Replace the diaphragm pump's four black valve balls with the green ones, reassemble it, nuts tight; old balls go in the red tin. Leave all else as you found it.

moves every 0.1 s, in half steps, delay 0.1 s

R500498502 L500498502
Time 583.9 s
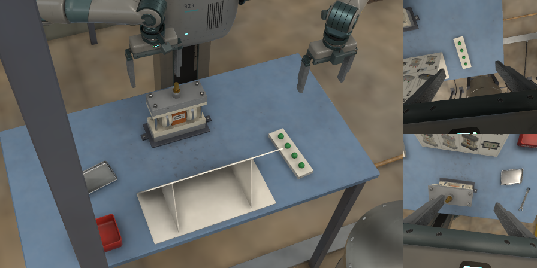C554 R476802523500600500406500465128e395751544 L602802522500600500594500534128e635750599

B499496500
B497487502
L497498504 B494474504
R492500503 B491461505
B488450506
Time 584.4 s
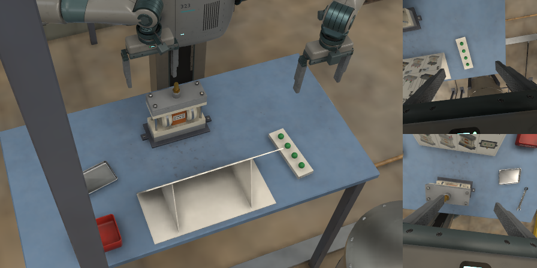C554 R472802522499600500406500465128e391751543 L597803522499600500594501535128e630750599

B486442507
B485437508
B485436509
B485438509
B486442508
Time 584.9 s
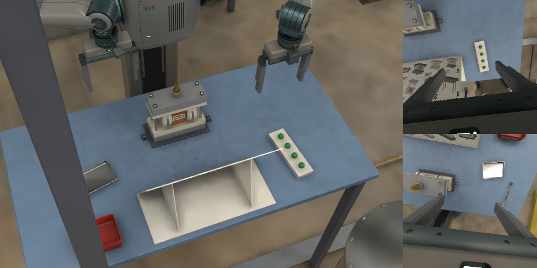C554 R442803517500600500407500462128e364751536 L567802520500600500593500538128e601750599

B488449506
B491459505
B493471504
B496485502
hold
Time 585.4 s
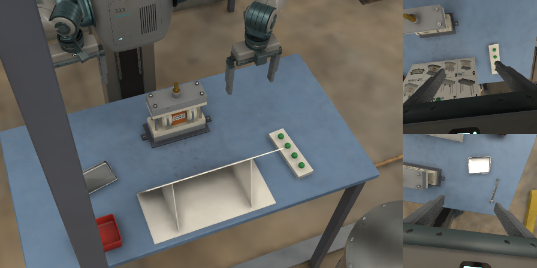C554 R422803513501600500408501460128e341751529 L547802519500600500592499540128e577750598

hold
hold
hold
hold
hold
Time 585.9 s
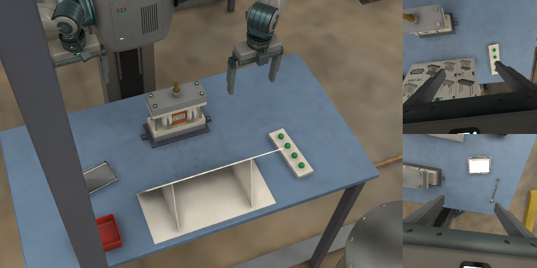C554 R423803513500600500408500460128e341751530 L548802519500600500592500540128e577750598

hold
hold
hold
hold
hold
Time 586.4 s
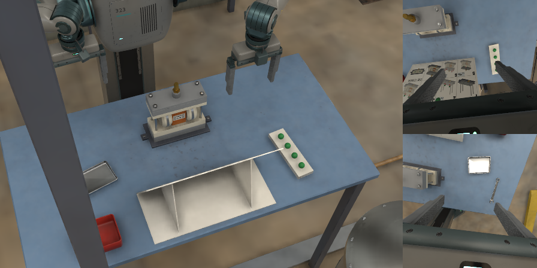C554 R423803513500600500408500460128e340751530 L548802519500600500592500540128e576750598

R503500505500500500460 L500500500
R523502509500500500460 L508508483
R550508515500500500460 L518520460
R580512522500500500460e570470480 L529532436
R601518527500502500467e588464476 L536542420
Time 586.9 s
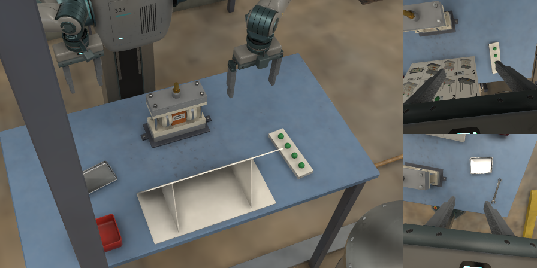C554 R427803515500600500408500461058e343750529 L549804515500600500592500540128e576751596

R617520533e604460477 L538540421
R626522536e617462476 L532536432
R630522539e624466477 L522522457
R630522539e628472480 L509510479
R630522539498502498500e632478484
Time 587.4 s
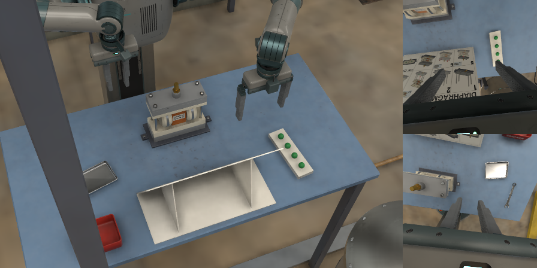C554 R451808521499600500408500461040e364742525 L555811501500600501592500540128e571758584

R632522539e633482489
R630524537e634488493
R630524537500502498500e634494497
R624524534e629500500
R615520533e619504503
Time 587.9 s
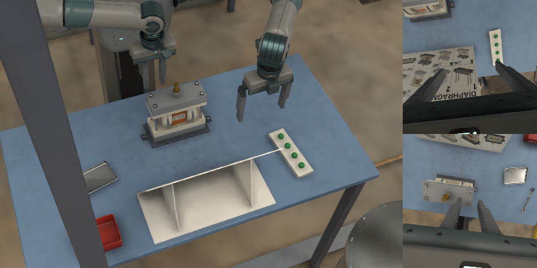C554 R477813528499600500407499463040e390737523 L556811501500600500592500540128e571758584

R597516528e600506504
R576514523e580508505
R546508515e550506503
Re526506500
R506500503
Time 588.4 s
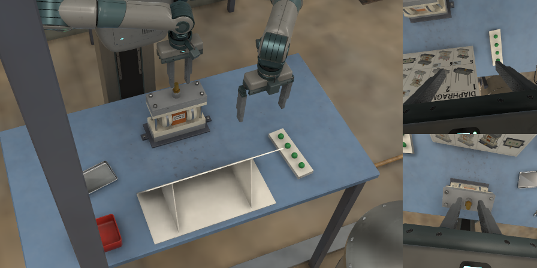C554 R495816533499600500407500463040e410737525 L556811501500600500592500540128e571758584

hold
hold
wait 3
R495496503 L495496503
hold
R495496503
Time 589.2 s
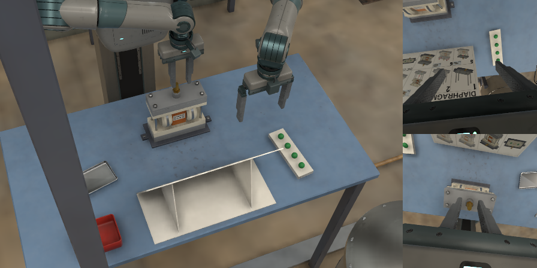C554 R495816533500600500407500463040e411738525 L556811501500600500592500540128e571758584

hold
hold
hold
R505500511500540500500
R511502522500580500500e521468535
R516502531500612500500e531452555
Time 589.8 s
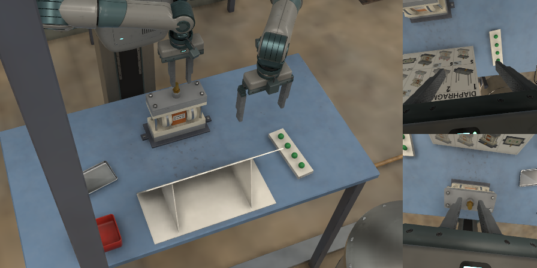C554 R495816533500600500404500472040e411737525 L556811501500600500592500540128e571758584

R518502533498624500500e533448565
R520502533498626500500e534450570
R520504533498628500500e538452572
R520504531500626498500e540454576
R518502531500626498500e541456581
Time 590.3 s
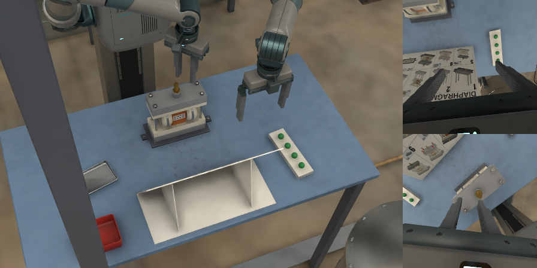C554 R500817540499600500416500555040e417727539 L556811501500600500592500540128e571758584

R518502533500626498500e540460585
R518502533498626500500e544464587
R518504533498626500500e542474575
R518504531498626500481e536484556
R518506531500628498500e530496533
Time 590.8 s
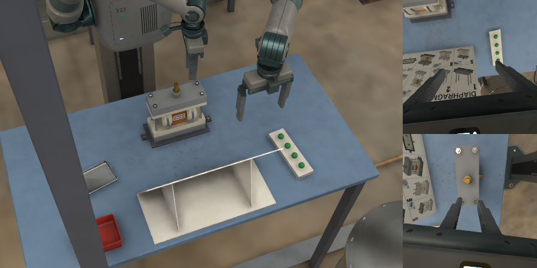C554 R504818546499600500490500599037e425718556 L556811501500600500592500540128e571758584

R518510529500628498500e523504509
R514516526500626498500e521510495
R513524524500624500500e521512491
R509534521500618500500e523518481
R508546517500606500500e521526467
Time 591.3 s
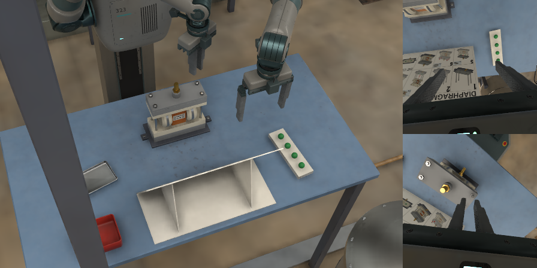C554 R507822551500600500571500571021e430718560 L556811501500600500592500539128e571758584

R503564510500574500500e523534453
R499578506e529536456
R498576502e529530468
R496562501e527524482
R497536504e518516488
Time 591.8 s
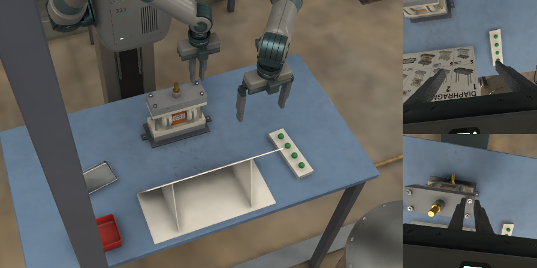C554 R508835553499600501593500537021e435723554 L556811501500600500592500540128e571758584

Re509508493
hold
hold
R496500499
hold
hold
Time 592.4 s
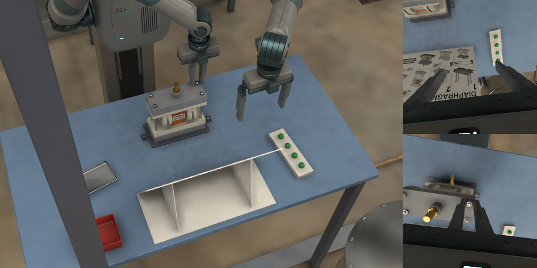C554 R508839553500600501593500537021e437724554 L556811501500600500592500540128e571758584

R498498502498500500485
hold
hold
hold
R498498502500492500500
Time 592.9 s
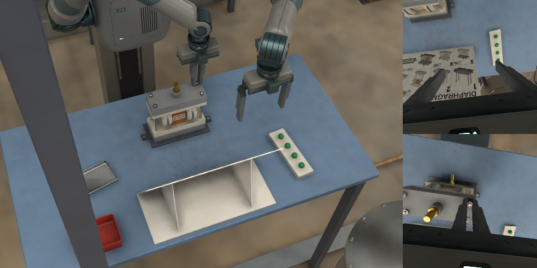C554 R508839553500600500593500537012e437724554 L556811501500600500592500539128e571758584

R498498502500454500500
R498498502502410500500
R498498502502374500500
R498498502502360498500
R500498502502354498500e482562411
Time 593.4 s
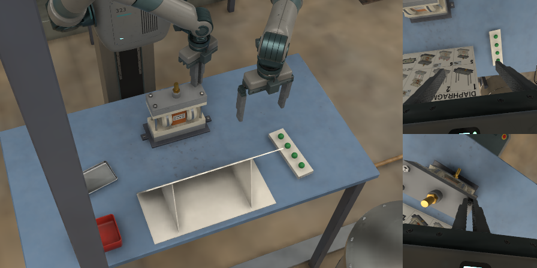C554 R508839553499600499565501576012e436727547 L556811501500600500592500540128e571758584

R499498504502352498500
R499498504502352500500
R499498504504352501500e493572424
R499498504504354501500
R499498506504352501500
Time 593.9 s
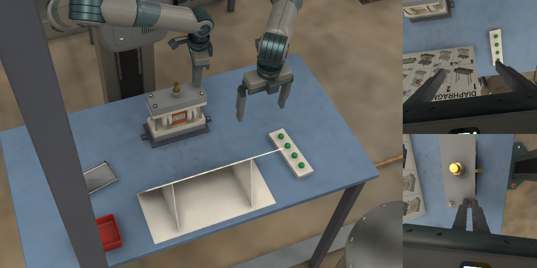C554 R508839553499600499459501591012e432742529 L556811501500600500592500539128e571758584

R499498506502352500500e498572441
R499498506504352501500
R499498508504352501500e503568452
R499498508504352501500e504568456
R497498508504352501500e506566460
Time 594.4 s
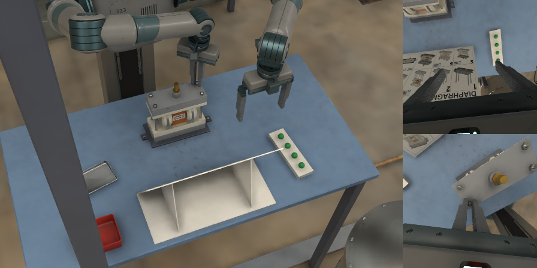C554 R508839552500600499401500512012e433754519 L556811501500600500592500539128e571758584

R497498508504352501500e505566464
R497498508504352501500e507566467
R497498508502352500500e508564471
R497498508502352502500e510562473
R495498507502360502500e511558477
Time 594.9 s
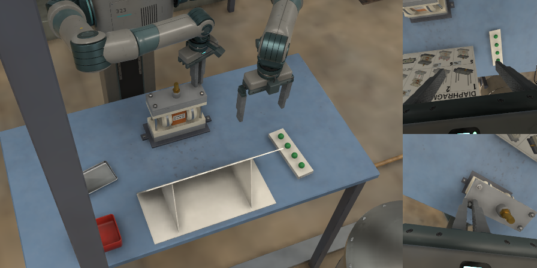C554 R509838552501600499439500421012e434766513 L556811501500600500592500540128e571758584

R495498507502398502500e508542485
hold
R495498507502478500500
hold
hold
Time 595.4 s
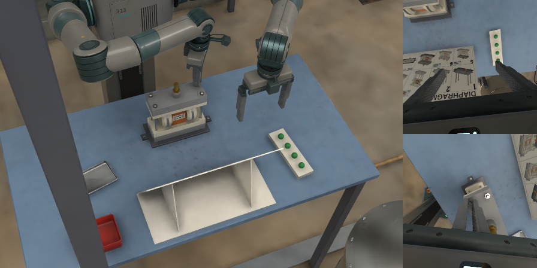C554 R509838553500600499479499402012e435770512 L556811501500600500592500540128e571758584

hold
R495498505502500500510
hold
hold
hold
R498500500500524500500
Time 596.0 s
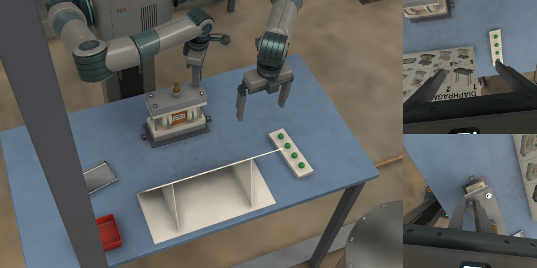C554 R508838553500600500480500402022e434771511 L556811501500600500592500540128e571758584

R496500501500566500500
R496498501500608500500e496466514
R495498503500632500500
R498498502500640500500
R498498502500642500500e495450523
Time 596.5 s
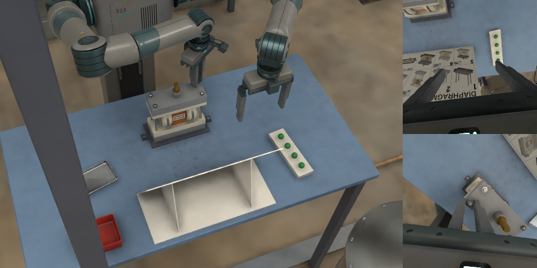C554 R508839553500600500437500422022e434766513 L556811501500600500592500539128e571758584

R498498500500642500500
R498498500498644500500
R498498502498644500500e495446532
R496496501498644500500
R496496501500642498500e495442538
